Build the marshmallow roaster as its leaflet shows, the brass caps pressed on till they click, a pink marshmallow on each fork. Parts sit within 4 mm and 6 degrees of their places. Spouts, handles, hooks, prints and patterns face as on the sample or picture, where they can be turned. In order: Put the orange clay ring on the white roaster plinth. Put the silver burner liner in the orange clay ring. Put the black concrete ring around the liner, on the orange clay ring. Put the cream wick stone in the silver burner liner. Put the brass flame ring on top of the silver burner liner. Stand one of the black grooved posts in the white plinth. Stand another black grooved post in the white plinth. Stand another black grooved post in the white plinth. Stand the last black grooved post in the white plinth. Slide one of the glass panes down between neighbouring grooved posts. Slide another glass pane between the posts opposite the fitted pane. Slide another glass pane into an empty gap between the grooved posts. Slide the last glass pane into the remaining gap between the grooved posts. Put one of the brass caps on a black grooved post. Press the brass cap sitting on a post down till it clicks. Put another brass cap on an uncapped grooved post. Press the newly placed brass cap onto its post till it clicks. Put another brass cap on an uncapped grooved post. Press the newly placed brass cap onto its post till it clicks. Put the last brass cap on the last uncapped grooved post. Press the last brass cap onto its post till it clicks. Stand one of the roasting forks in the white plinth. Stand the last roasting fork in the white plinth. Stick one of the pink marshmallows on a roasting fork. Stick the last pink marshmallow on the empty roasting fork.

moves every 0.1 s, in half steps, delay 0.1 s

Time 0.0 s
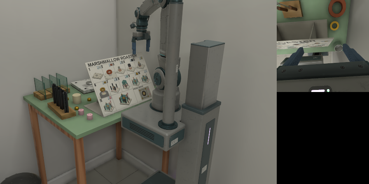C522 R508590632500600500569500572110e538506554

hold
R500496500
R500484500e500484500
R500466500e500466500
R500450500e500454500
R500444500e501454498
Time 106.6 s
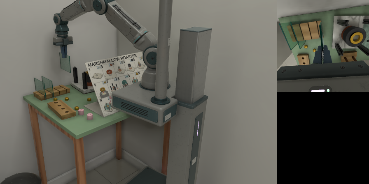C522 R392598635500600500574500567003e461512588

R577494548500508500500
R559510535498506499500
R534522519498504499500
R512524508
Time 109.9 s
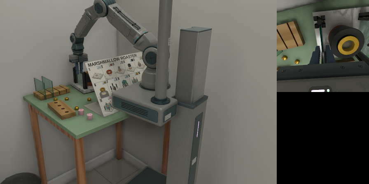C522 R407630644500600500579500562015e458520596

hold
hold
R500484500
R498466499
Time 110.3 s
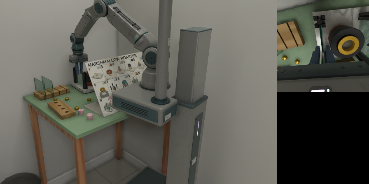C522 R407629644500600500579500562015e459519595

R490446494500498500500
R477438483500498500503
R448444466500496500500
R425458446500494500500e475508465
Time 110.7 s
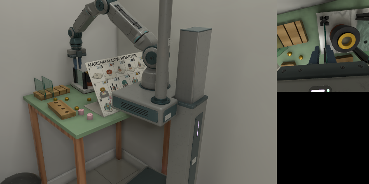C522 R402618641500600500578500563018e460516592

R409476437500490500500e463524466
R406486435500490500500e461534469
R407496436500492500500e458542475
R407504436499492502500e456550478
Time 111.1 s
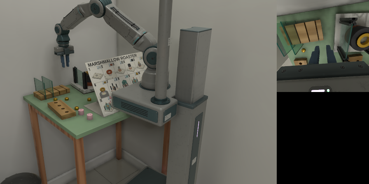C522 R384614628500600500574500567018e452522585

R407514436499492502500
R412522437500492500500
R427530447500494500500
R446536462500494500500
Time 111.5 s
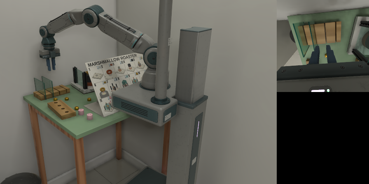C522 R368617617501600500571500571018e445531583

R472536481
R490530494
R498516499
hold
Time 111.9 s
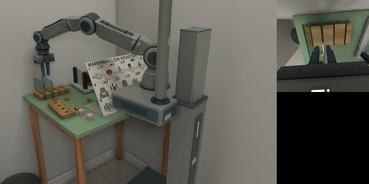C522 R363624614501600500569500572018e440541581

hold
R502500501
hold
R500510503
R499526502500502503500
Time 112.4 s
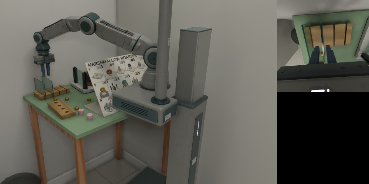C522 R363624614500600500569500572018e440541582

R499540502
R500544500
R500538500
R500528500
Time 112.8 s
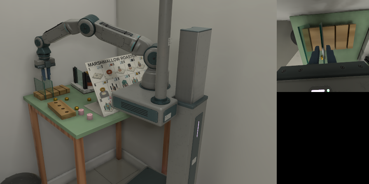C522 R363632614499600500570501572018e439544582

R500514500
hold
hold
hold
R500500500500500500482
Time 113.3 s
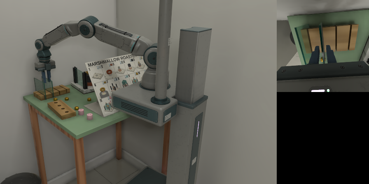C522 R363634614499600500570501572018e439545582

hold
hold
hold
R500494500
R500486500
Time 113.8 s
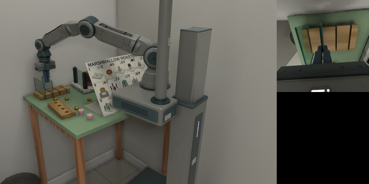C522 R363634614499600500570501572003e439545582

R500468500
R502452501
R506432502500496500500
R516418506500492500500
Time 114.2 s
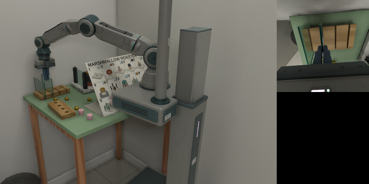C522 R363628614499600500570501572003e440541582

R531408513500482500500
R551408520500472500500
R564416526500462500500
R570430529500460500500
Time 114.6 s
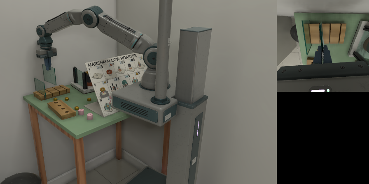C522 R368613616499600500561501579003e446530582

R570446529501458498500
R572456527501458498500
R572464527500458500500
R572468527500460500500
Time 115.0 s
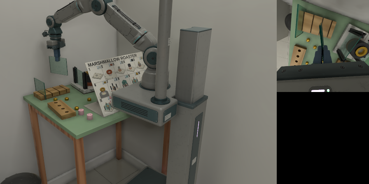C522 R384600622499600500532500595003e460512585

R570474529498460499500
R569478527500458500500
R570482529500458500500
R572486527501458498500
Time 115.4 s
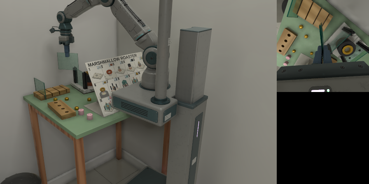C522 R398596628499600500504500600003e470504587

R569488527501460498500
R569492527500458500500
R572496527500458500500
R573500529500458500500
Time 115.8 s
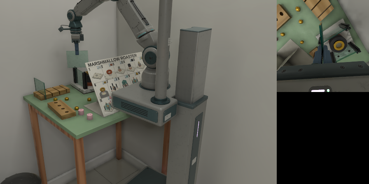C522 R412594633499600500475500597003e480498589

R569502527500460500500
R569508527500460500500
R564514523501462498500
R556520521501468498500
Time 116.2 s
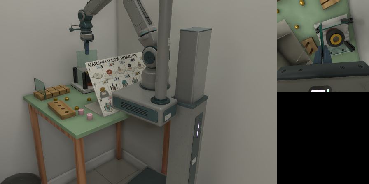C522 R424595638499600500452500588003e486496591

R535524514500478500500e508500507
R518528507
R504524501500496500500
hold
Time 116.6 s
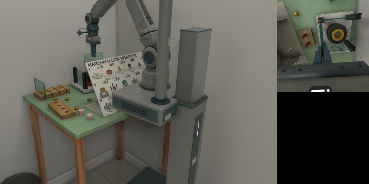C522 R432600641499600500438500579003e489495593

hold
hold
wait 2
R500500500
R500502500
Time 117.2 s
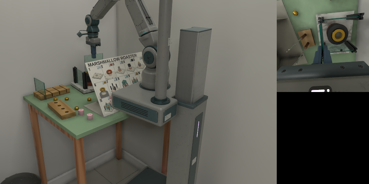C522 R432602641499600500438500578003e488496593

R500506500
R500508500
R500510500
R500510500
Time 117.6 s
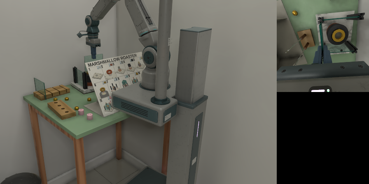C522 R432603641499600500438500578003e488496593

hold
hold
hold
R500514500
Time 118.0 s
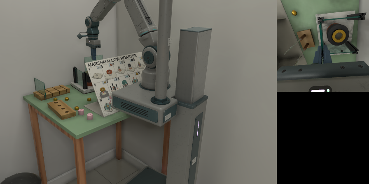C522 R432604641499600500438500578003e487496594

R500532500
R500554500
R500564500
R501572498
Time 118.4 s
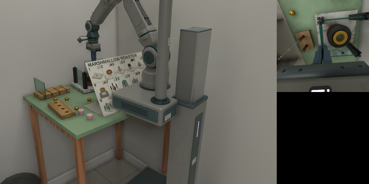C522 R432612641499600500438500578003e485498596

R500570500
R500560500
R500546500
R500530500
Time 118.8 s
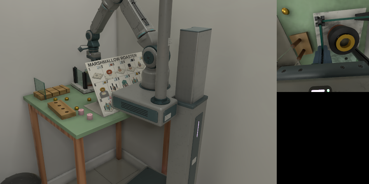C522 R432626641499600500438500578003e479505602

R500518500
R500510500
R500506500498500499512
hold
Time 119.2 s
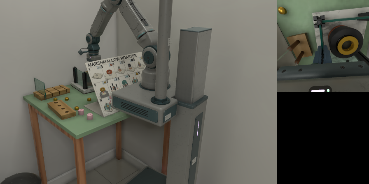C522 R432629641499600500438500578003e478507603

hold
hold
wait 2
R501484498
R498468499500502500500
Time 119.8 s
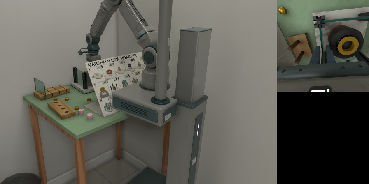C522 R432629641500600499438501578015e478507603

R483452501502508501500
R462452501500516500500
R435460502499528502500
R416474499497536503500
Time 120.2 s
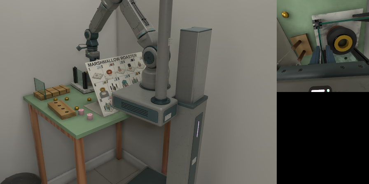C522 R429621641499600500442500581015e479504600

R408484497499540504500
R407490491499540504503
R411492487499540504500
R414494484499540504500
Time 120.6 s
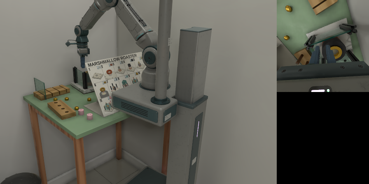C522 R409617640497600499468500595018e468511597

R416494481500540503500
R416496475502540504500
R418498469500542506500
R421500466500542506500
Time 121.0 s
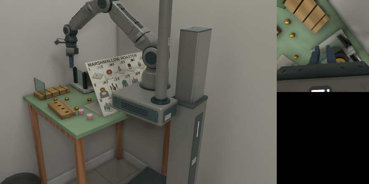C522 R392616636494600500496500600018e459517593

R426502463500540506500
R427502459502540504500
R428502454502540504500
R431504449502540504500e458536454
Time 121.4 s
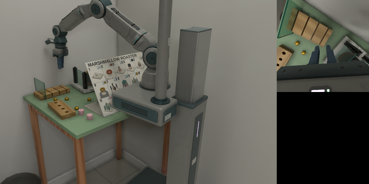C522 R379616630492600502521500598018e453522589

R433506445502540504500
R435508441502540504500
R436512437502540504500
R440514435502540504500
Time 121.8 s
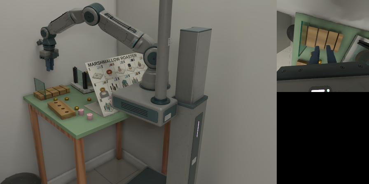C522 R365617619491599506547499588018e445530580

R450518439502536504500
R462520452503528503500
R478524470502516501500
R490524487
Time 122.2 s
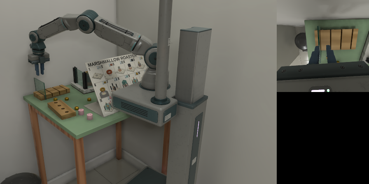C522 R354621606491599510569499573018e439540571

R500518497499502502500
hold
hold
hold
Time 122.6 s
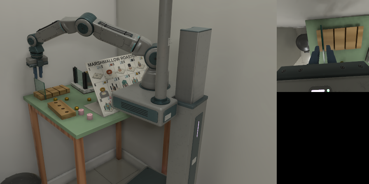C522 R354624605490599510570500571018e438541571

hold
R499516502
R499532502
R499544502
R500540500
